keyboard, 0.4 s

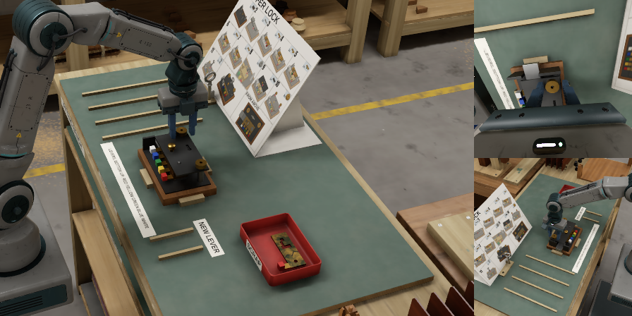R -67 1130 1557, 0 100 1, 94 -1 35, 38. Base. Camera 2104, 4 61 79, 100 -6 0

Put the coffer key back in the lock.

> d2 r36 w12 q1
